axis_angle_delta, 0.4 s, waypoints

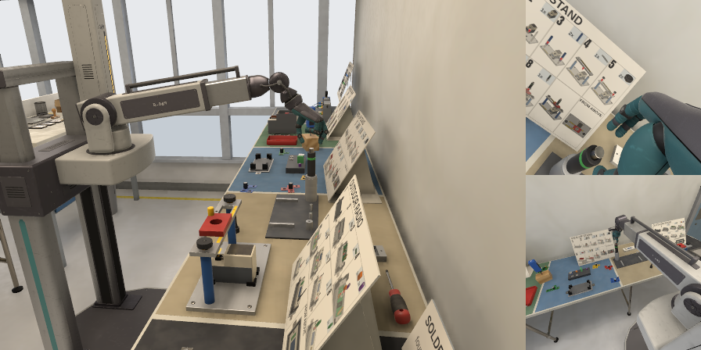R 745 110 236, 0 0 -100, 100 0 0, 48, tips 15 16 122, 24 79 123, 6 79 123, -9 32 78, -18 32 70. Base. Camera 767 -1233 587, -14 93 -34, 99 14 -3

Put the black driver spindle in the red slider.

position: 0.2 -0.1 -5.1; gripper: 4.8; thumb: 0.0 0.0 0.0; index: 0.0 -0.1 0.0; middle: 0.0 -0.1 0.0; ring: 0.0 0.0 -0.1; little: 0.0 0.0 0.0
base: 0.0 0.0 0.0
